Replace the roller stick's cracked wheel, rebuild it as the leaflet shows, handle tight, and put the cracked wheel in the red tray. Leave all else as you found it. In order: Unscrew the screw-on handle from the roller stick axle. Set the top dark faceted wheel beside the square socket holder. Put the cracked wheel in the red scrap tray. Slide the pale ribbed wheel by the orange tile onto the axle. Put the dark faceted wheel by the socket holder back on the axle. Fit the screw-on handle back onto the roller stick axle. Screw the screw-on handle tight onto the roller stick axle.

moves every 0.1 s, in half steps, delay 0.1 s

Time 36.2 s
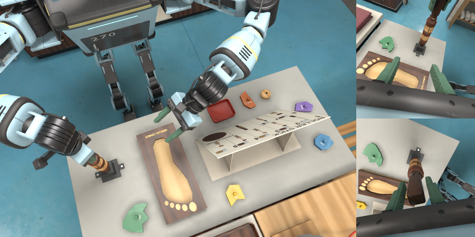C569 R429693294500600500427500568042e359641325 L488690313433564462451500587066e565648399

R502500501497604500500
R500502500500606500500
R498500499500606500500e498484506
R498498499500606500500
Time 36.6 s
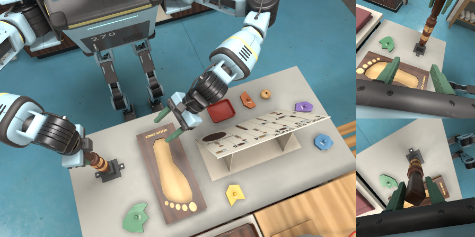C569 R429693294500600500497500600042e359639325 L488690313433564462451500587066e565648398

R502498501499604502500
R500500500499606502500
R500500500499606502500e504484505
R500500500500606500500
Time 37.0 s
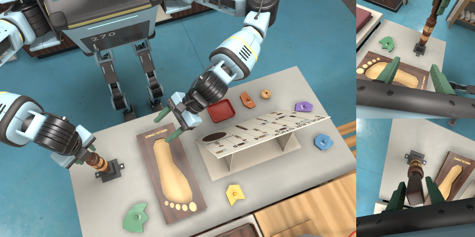C569 R429693294500600500568500573042e359636326 L488690313433564462451500587066e565648398

R500500500500606500500
R500500500499606502500e502482507
R500500500499604502500
R502498501499606502500
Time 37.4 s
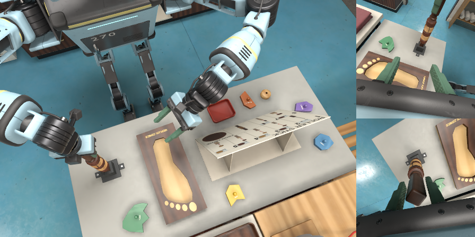C569 R429693294500600500600500503042e360632327 L488689313433564462451500587066e565648398

R500500500500600500500
R500500500500562500500e504486505
R500500500500522500500
hold
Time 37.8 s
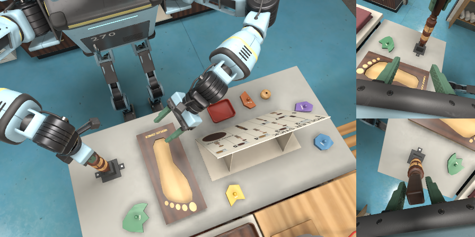C569 R429693294500600500581500442042e361629329 L488689313433564462451500587066e565648398

R500500500500500500473
hold
hold
hold
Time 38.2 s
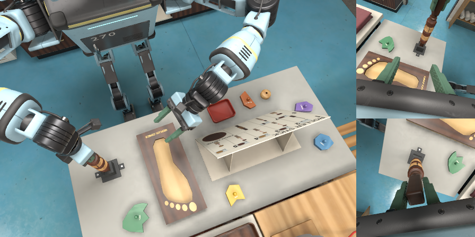C569 R429693294500600500580500440026e361629329 L488690313433564462451500587066e565648398

R500500500500492500500
R500498500500454500500
R500498500500414500500
R500498500500396500500
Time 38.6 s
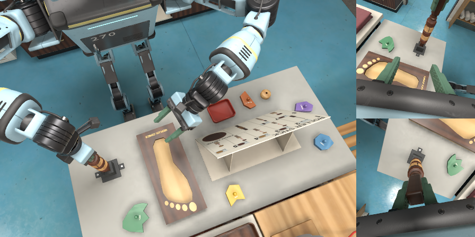C569 R429693294500600500588500452025e361630328 L488690313433564462451500587066e565648398

R500498500500394500500e499514494
R500498500501392498500
R500498500501392498500
R500498500501392498500e498512496
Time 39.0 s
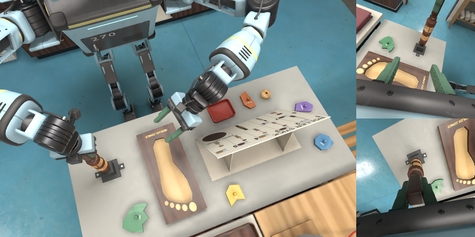C569 R429693294500600500596500528025e360633327 L488690313433564462451500587066e565648398

R500498500500392500500
R499498502500390500500
R499498502501392498500
R500498500503392500500e501512496
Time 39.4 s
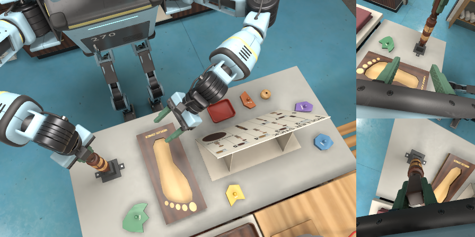C569 R429693294500600500546500589025e359637326 L488690313433564462451500587066e565648399

R500498500502392501500
R502498501502392501500
R499498502503392500500e500510497
R499498502503392500500
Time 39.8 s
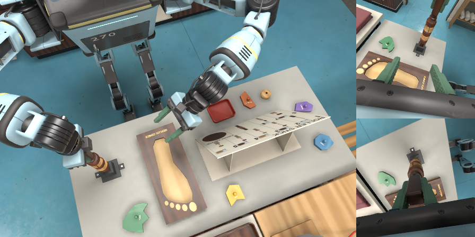C569 R429692293500600499468500595025e359640325 L488690313433564462451500587066e565648399

R499498502502392501500
R500498503502392501500e502510497
R499498502502392501500
R499498502502390501500e501506498
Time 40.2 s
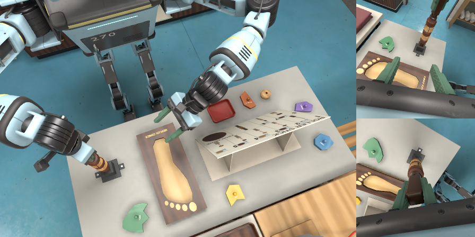C569 R429692293500600499410501543025e358642325 L488690313433564462451500587066e565648398

R500498500502390501500
R500498500502392501500
R500496500502400501500e504502498
R499486502502436501500
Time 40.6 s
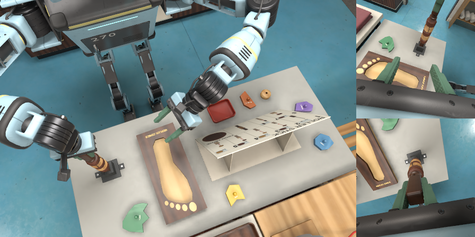C569 R429692293500600499406500465025e358644324 L488690313433564462451500587066e565648398

R500476500500476500500
R500476500
R500476500500500500500
R500486500
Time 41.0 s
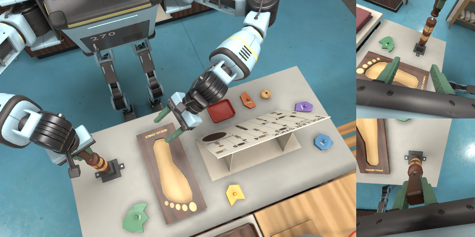C569 R429688294500600500420500440025e359642324 L488690313433564462451500587066e565647398

hold
hold
R498484496 L478504493
R491470488500502500500 L452508487
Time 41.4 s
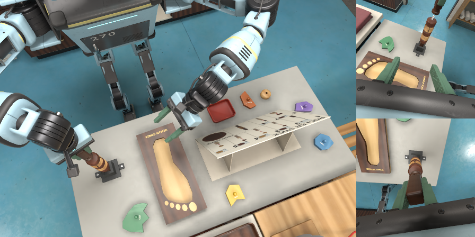C569 R429686294500600500420500440025e359642324 L488690313433564462451500587066e565647399

R475472466500508500500 L424512481
R456488445500514500500 L408514476
R443496427500518500500 L399516471
R437500418500520500500 L396516472e428480439
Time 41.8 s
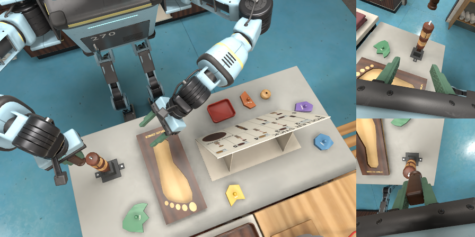C569 R424682287500600500417500444025e358641325 L473692309433564463451500587066e557646389

R440500420499518502500 L398516473
R447500430499516502500 L399514474
R460500450499512502500 L408516476
R475500466497508500500 L417512477
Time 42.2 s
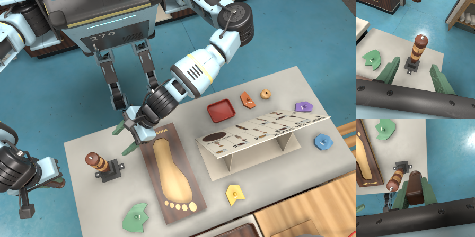C569 R411681270500600500410500456025e359642324 L451695303433564463451500587066e540643377

R488500483497504500500 L438508483
R496500495500502500500 L460506490
L482502497
L496500499
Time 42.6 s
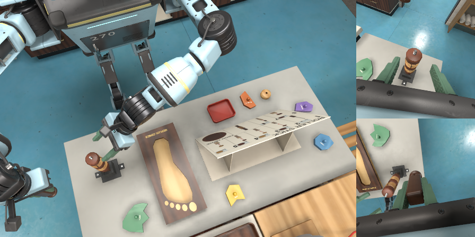C569 R407682266500600500409500460025e360642324 L437697299433564463451500587066e528643370

L500500500
hold
L498502499
L488514489
L476530479
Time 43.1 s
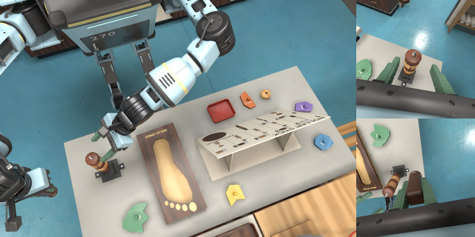C569 R408682266500600500409500460025e360642324 L436698299433564462451500587066e528643370

L471538476
L470536477
L473530482
L480522487
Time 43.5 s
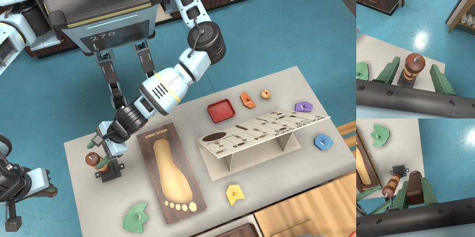C569 R408682266500600500409500460025e360642324 L431705294433564463451499587066e521650366

L490512493
hold
hold
L500498500498500499460
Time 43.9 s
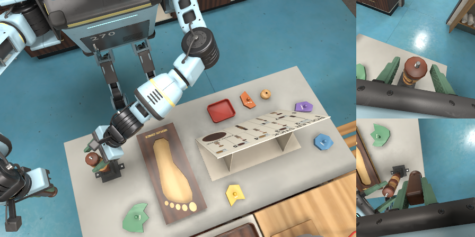C569 R408682266500600500409500460025e360642324 L428708293433564463451500587066e518653365

hold
L499500502
hold
hold
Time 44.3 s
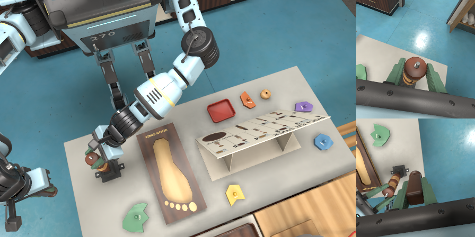C569 R408682266500600500409500460025e360642324 L428708293434564462451500587044e517652365

hold
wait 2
L500478500
L500454500
L500434500
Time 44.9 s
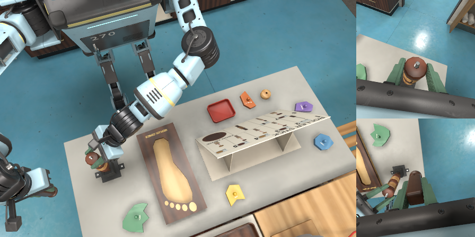C569 R408682266500600500409500460025e360642324 L428707293434564462451500587043e518652365

L502430504
L511444518500502500500e518458513
L521468536502504501500
L532496551502508501500
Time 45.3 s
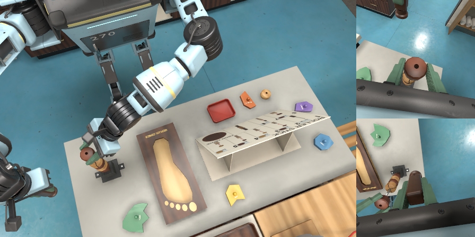C569 R408682266500600500409500460025e360642324 L429693294433564462451501587043e520643367

L534522558500510500500
L528556546500510500500
L519586532500512500500
L512606524502512501500
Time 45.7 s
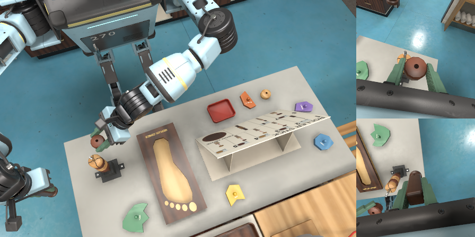C569 R408681266500600500409500460025e360642324 L435697305431564466456501590043e530643371

L510608520500512500500
L510608520500510500500
L512608521500510500500e507580500
L510608523500512500500
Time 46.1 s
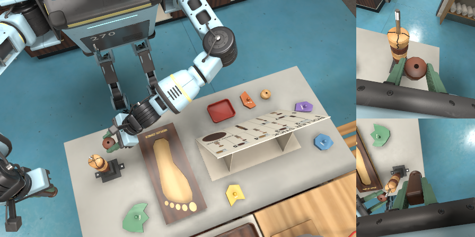C569 R408682266500600500409500460025e360642324 L438720310428564473464500593043e533660370

L510606520500512500500
R500498500 L509598514500508500500
L506590512500506500500
L502568507
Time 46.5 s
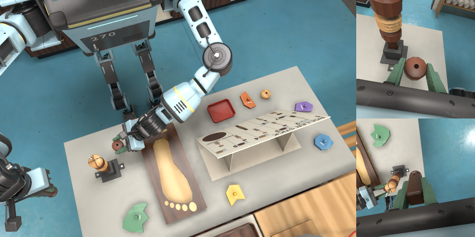C569 R408681266500600500409500460025e360642324 L440743314426564479472500596043e534679372

L500544503
L500520500
hold
hold
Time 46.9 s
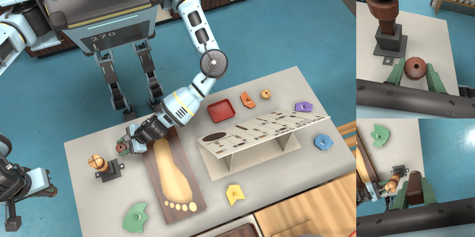C569 R408681266500600500409500460025e360642324 L440754315426564480473500596043e532688374

hold
L499516502
L497532500
L497534500
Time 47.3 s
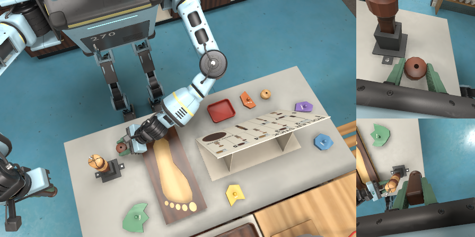C569 R408682266500600500409500460025e360642324 L440756315426564480474500596043e532689374

L500524500500500500523
L503514500
hold
hold
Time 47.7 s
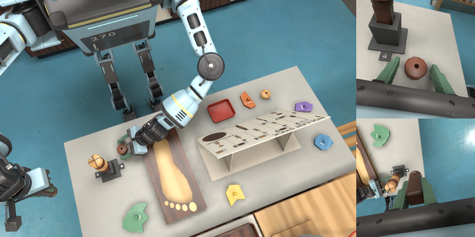C569 R408682266500600500409500460025e360643324 L440761315426564480474500596066e530693375

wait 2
L509480502
L518458503
L518434499500498500500
L515422494500496500500e526430489
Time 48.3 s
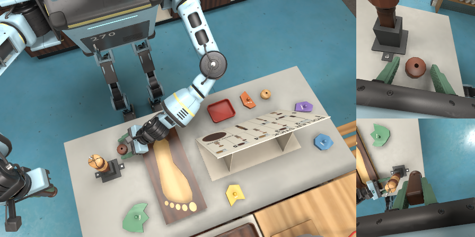C569 R408682266500600500409500460025e360642324 L442756315426564480473500596066e533690375

L503408480500492500500e512416484
L493402470500486500500e499414482
L486398462500484500500e489412482
Re498496503 L486402462501486498500
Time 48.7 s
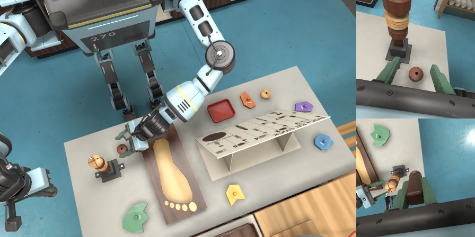C569 R408681266500600500409500460025e360642324 L443737311428564474467500594066e536673372

R500498500 L483398462500486500500
L484402461500484500500
L485418466500486500500
L484432468500488500500
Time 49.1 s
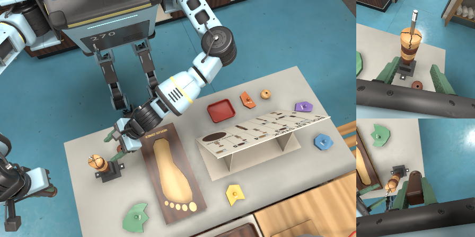C569 R408681266500600500409500460025e360642324 L439716303431564467456500590066e531655369

L474468471500492500500
L466500472
L464524475500498500500
L466534479
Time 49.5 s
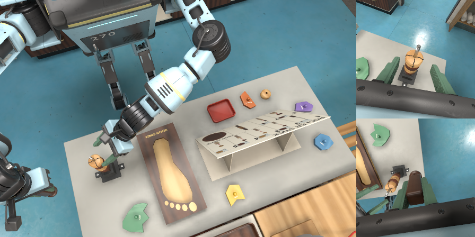C569 R408681266500600500409500460025e360642324 L434708297433565463451500587066e524650367

L472532484
L481524488
L489512494
hold
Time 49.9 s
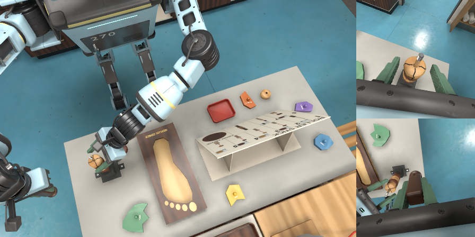C569 R408681266500600500409500460025e360642324 L428714293434565463451500587066e517656364

hold
L500500500500500500460
L500500500500500500460
L500500500500500500460
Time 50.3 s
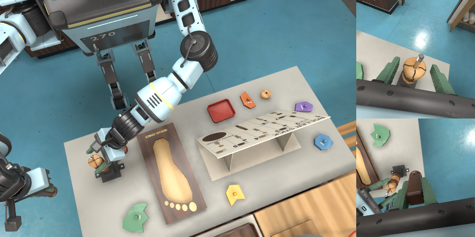C569 R408681266500600500409500460025e360642324 L428715293434565462451500587059e517656364

L500500500500500500473
hold
hold
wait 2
L500478500
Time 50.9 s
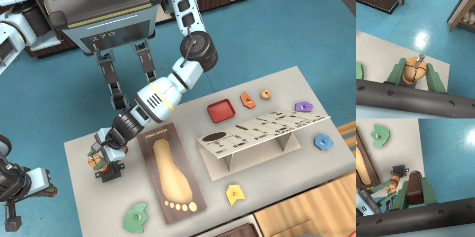C569 R408681266500600500409500460025e360642324 L428715293434565462451500587043e517656364

L500454500
L502436501
L502430501
L501428498
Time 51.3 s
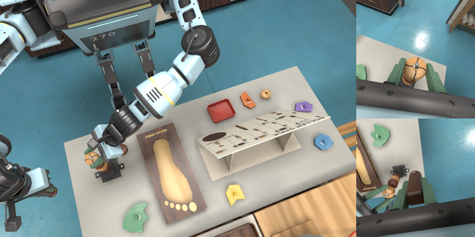C569 R408681266500600500409500460025e360642324 L428704293434565462451500587043e517651365

L502432501
L514452508
L531476518
L556504532500498500500
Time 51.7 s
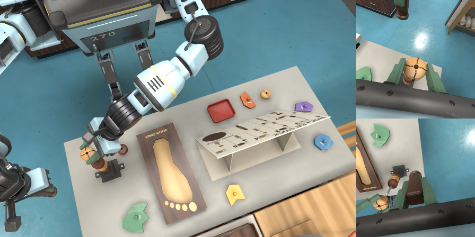C569 R408681266500600500409500460025e360642324 L430692294434565462451500587043e519644367

L578522543e574480535
L587530551500498500500
L590532553500498500500
L590532553500498500500
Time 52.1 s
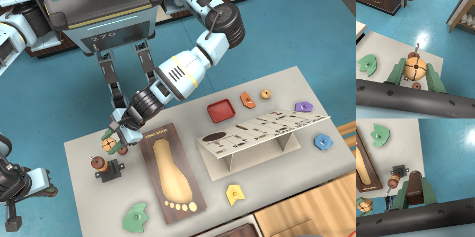C569 R408682266500600500409500460025e360642324 L446697304434564461449500586043e534640374

L589532552502498501500
L589532552502498501500
L590534553501498498500
L589532552501498498500
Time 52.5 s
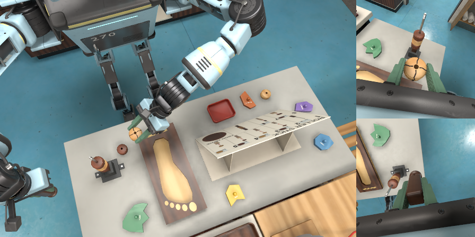C569 R408681266500600500409500460025e360642324 L466704315435564459447500585043e551641385

L589530552500498500500
L589532552500498500500
L590534553e560534583
L589532552502498501500e552536584
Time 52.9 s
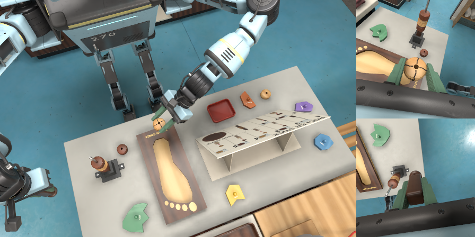C569 R408681266500600500409500460025e360642324 L485710326436564458446501584043e566648401

L589532552e549542592
L589532552500498500500
L590530550500496500500
L589532552
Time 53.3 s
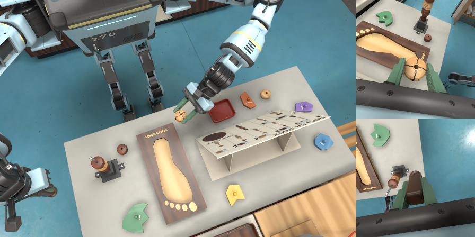C569 R408681266500600500409500460025e360642324 L504717337436564457444500583043e577656420

L589532552501498498500
L589532552
L589532552500498500500
L590532550500496500500
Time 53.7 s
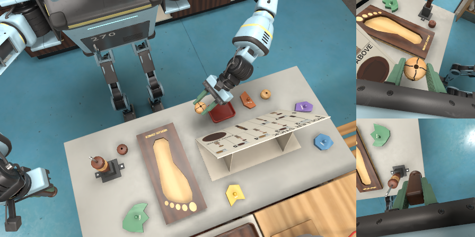C569 R408681266500600500409500460025e360642324 L524724349437564456443500582043e580663439

L590532550
L589532552500498500500
L589532552500498500500
L582530547500498500500
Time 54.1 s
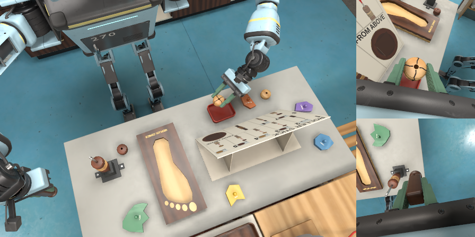C569 R408681266500600500409500460025e360642324 L543731360438564455441500581043e580666454

L573526543500498500500
L554520531
L536514519
L517508510
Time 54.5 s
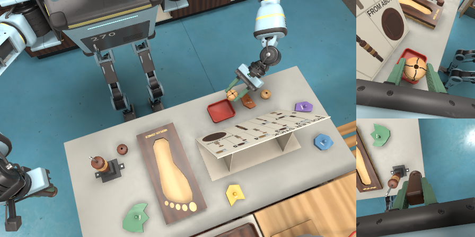C569 R408681266500600500409500460025e360642324 L557736368439564454440501580043e579667461

L505502504
L500500500501498498500
hold
hold
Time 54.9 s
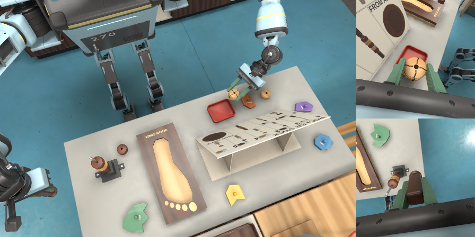C569 R408681266500600500409500460025e360642324 L558736369439565454440500580043e579667462

L488512489
L474526478
L459542464e508506449
L454554458
